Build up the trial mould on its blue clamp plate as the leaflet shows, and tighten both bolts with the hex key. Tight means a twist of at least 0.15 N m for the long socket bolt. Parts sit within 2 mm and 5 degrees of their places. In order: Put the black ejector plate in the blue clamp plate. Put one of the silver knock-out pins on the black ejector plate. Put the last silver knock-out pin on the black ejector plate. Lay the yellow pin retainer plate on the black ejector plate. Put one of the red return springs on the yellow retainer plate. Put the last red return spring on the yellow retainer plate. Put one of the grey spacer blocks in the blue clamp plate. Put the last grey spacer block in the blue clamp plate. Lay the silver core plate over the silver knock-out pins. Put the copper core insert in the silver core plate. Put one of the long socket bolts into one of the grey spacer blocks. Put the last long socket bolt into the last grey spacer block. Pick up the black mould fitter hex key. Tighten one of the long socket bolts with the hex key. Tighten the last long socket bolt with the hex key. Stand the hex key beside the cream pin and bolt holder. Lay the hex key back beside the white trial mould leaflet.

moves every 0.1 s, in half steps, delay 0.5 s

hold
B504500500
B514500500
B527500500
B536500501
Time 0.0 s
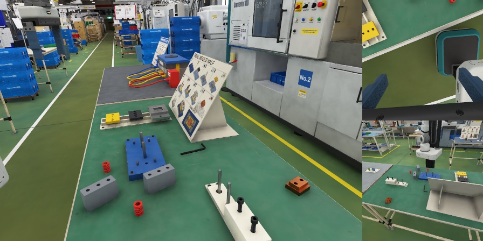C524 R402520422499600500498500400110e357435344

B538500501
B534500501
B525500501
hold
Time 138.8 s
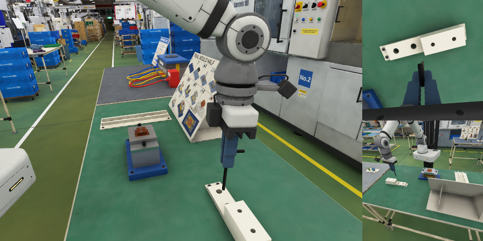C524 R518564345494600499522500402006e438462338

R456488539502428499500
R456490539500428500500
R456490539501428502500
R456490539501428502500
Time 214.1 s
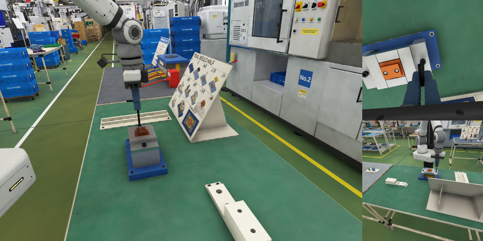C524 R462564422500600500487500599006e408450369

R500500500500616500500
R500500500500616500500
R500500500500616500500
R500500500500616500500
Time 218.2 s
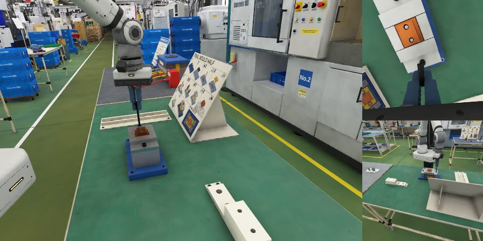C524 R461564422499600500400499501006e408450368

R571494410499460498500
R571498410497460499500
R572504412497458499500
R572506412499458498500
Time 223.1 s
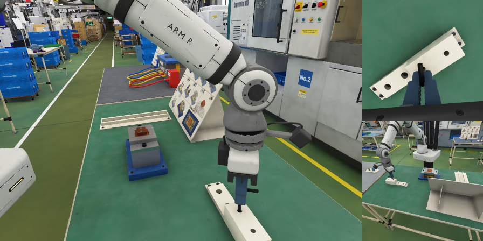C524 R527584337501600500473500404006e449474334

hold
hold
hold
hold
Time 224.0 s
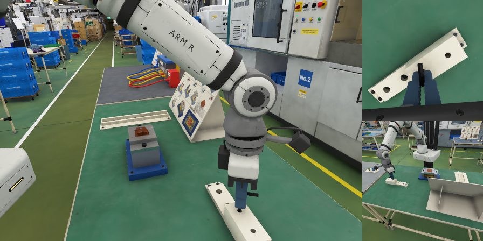C524 R527585337501600500473500404006e449474334

hold
hold
R500492500
R500468500
R500440500498498501500
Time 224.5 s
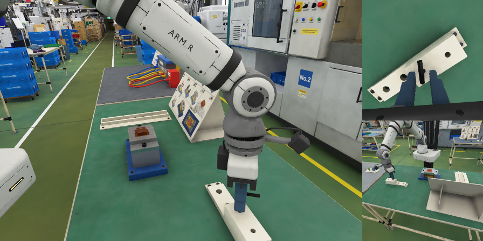C524 R527586337501600500473500404026e449474334

R500428504495488503500
R501436509491474508500
R501462513484458512500
R501486513478448518503
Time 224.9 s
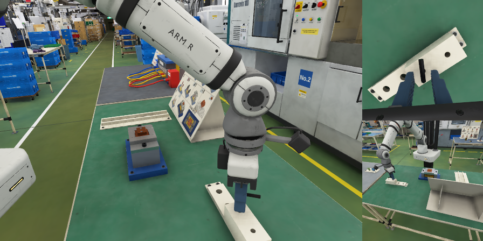C524 R527583337501600500473500404026e449473334

R501502513474442523500
R503506512473442524500
R503506512472444527500
R502504511470446528500
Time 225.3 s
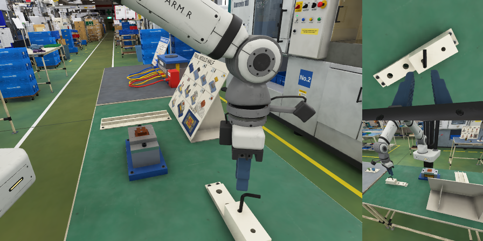C524 R527571339497600494489493401026e446471336

R503506512470446531500
R503506512469448534500
R502508511469452536500
R504508510467454538500
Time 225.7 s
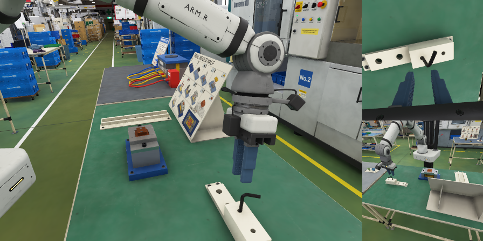C524 R528572341487595473531478408029e451478343

R504510510465458539500
R505512511463460542500
R504516510461464543500
R503520508460470545500
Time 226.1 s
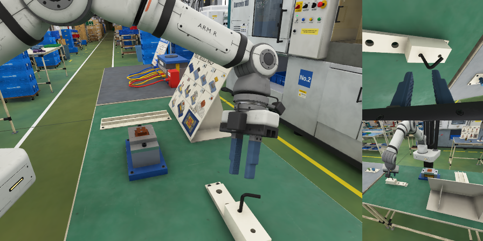C524 R528573343481583448567473431029e456489352

R500530500461478543500
R497540492466484540500
R495540482477492527500
R492528477489498512500
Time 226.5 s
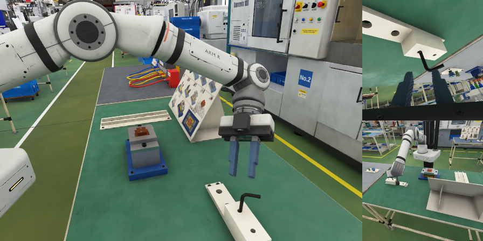C524 R529576345478561424590482460029e460506361

R493514481
hold
hold
hold
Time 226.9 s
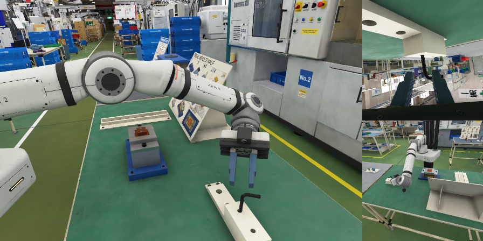C524 R529582344475536410596500473029e463527366

R501500497
R497504488
R495510477
R495510473
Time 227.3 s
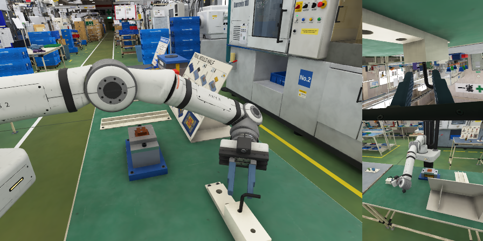C524 R528584342475535410596500473029e463528365

R495510477
R499506487
hold
hold
hold
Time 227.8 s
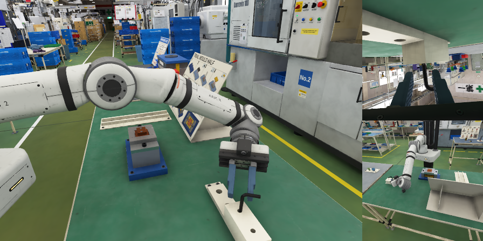C524 R528586339475535410596500473029e463525363

R498498501500500500472
hold
hold
hold
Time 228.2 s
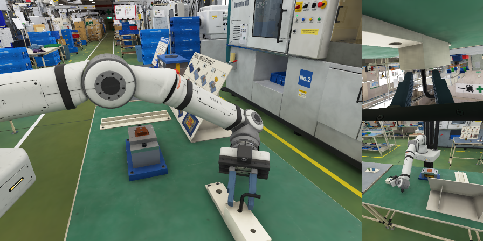C524 R528587337475535410596500473029e464525362

hold
hold
hold
hold
hold
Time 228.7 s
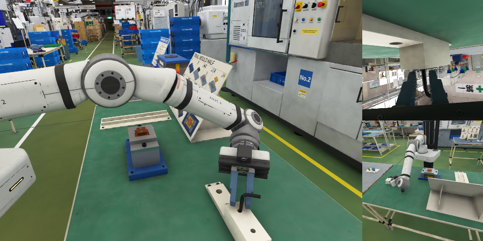C524 R527587337475535410596500473010e464524362

hold
R500476500
R499450498
R499432498
R498436501501500502500
R496446517509496511500
R493462533520490520500
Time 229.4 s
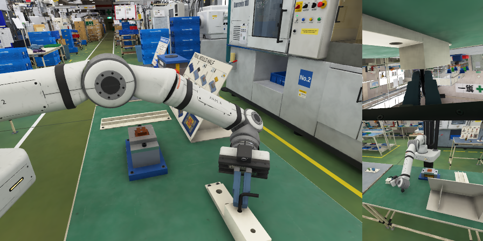C524 R527586337475535410596501473006e463524362

R489482550532482532500
R486502561540476541500
R485514566545472545500
R485518569548470546500
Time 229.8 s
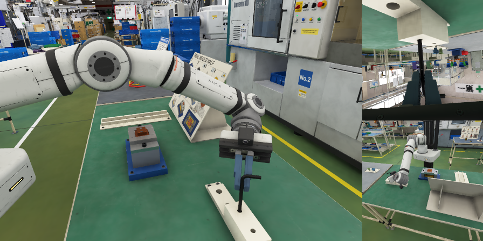C524 R527573338475536410596503474006e462514362

R485520569549468544500
R485520569548466543500
R483522570549464540500
R483522570550462537500
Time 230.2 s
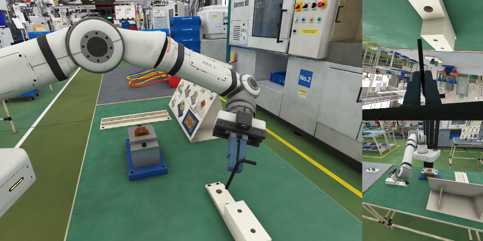C524 R525572349476552418594533493006e459506365

R485524569549460536500
R484524572549460533500
R483524575548458531500
R482524573550456530500
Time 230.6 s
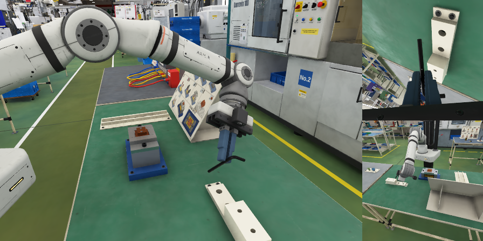C524 R521576363475570433578556529006e456502368

R483526575550454527500
R483528575551454524500
R483530577552454522500
R481532578552454519500
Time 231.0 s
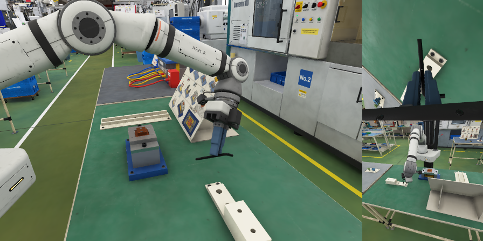C524 R518581378473583452551555567006e454499369

R481536578550456516500
R482540573545460512500
R487542551532472506500
R492540529517484504500
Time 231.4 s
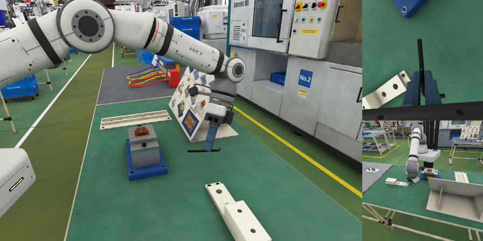C524 R515587393470592473516532593006e454499371

R496526509507494503500
hold
R500500500
hold
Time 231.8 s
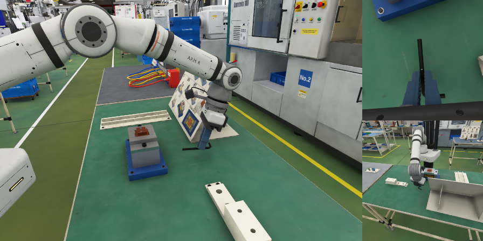C524 R511594407467594493488503599006e454502372

R500500500
R500502500
R499506498
R500512500
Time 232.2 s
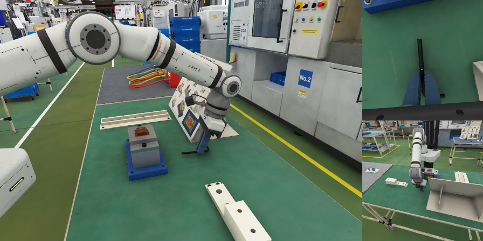C524 R511598408466594495486500599006e455505373

R500512500
R500512500
hold
R500498500
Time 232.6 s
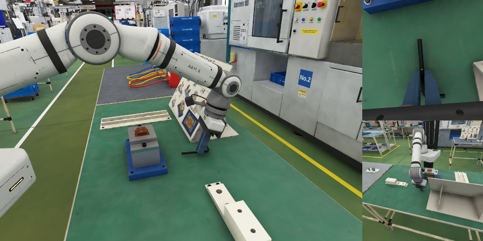C524 R511599408466594495486500599006e455505373

hold
hold
hold
hold
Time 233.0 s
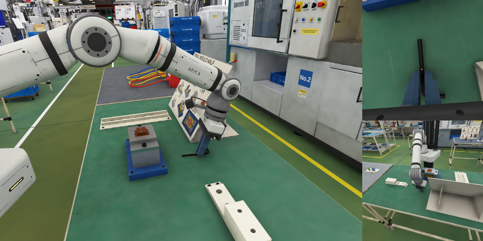C524 R511600408466594495486500599006e455506373

hold
R499500498500500500518
hold
hold
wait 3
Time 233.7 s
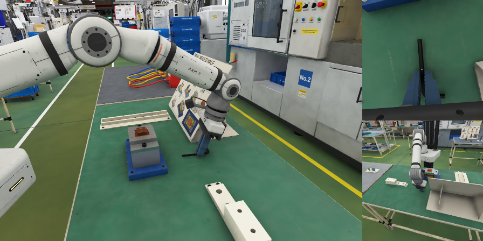C524 R511600408466594495486500599006e455506373

R500488500
R500464500
R501438502500500493540
R503422501503500482540
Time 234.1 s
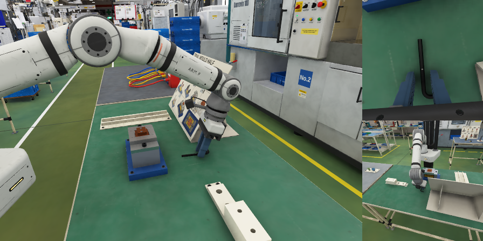C524 R511600408466594495486500599024e455506373

R506418501505500473540
R507424500506500468540
R507432500505500466533
R506434501504500469500
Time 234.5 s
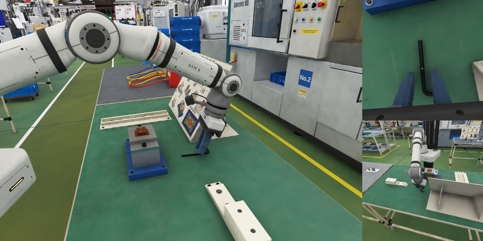C524 R511594408467594495486500599024e454501372

R506438501503500475500
R504448502502500485500
R503464501500500493500
hold
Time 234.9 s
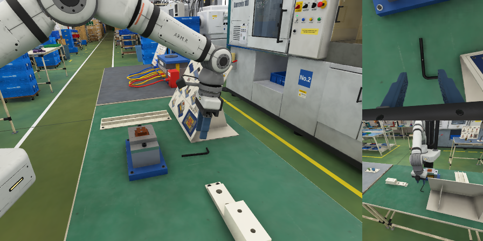C524 R512579408487599498486500599055e445482370

hold
R500500500
hold
hold
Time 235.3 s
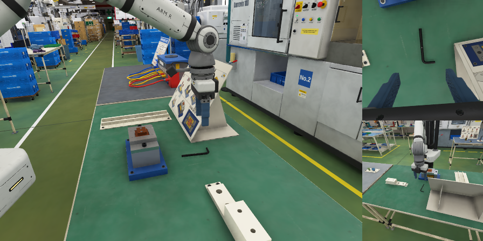C524 R513568409500600500486500599070e438472368

hold
hold
hold
hold
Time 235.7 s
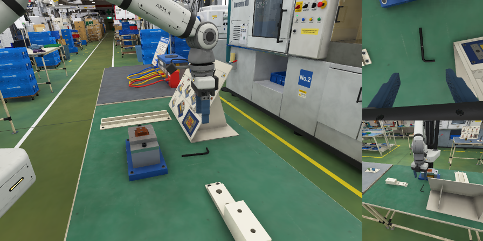C524 R513568408500600500486500599070e438472368

hold
hold
hold
hold
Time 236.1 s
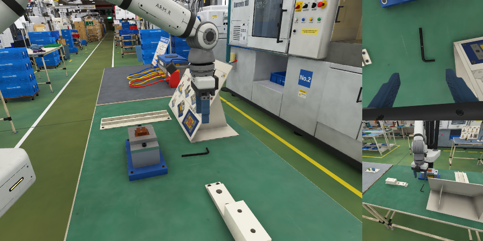C524 R513568408500600500486500599070e438472368

done
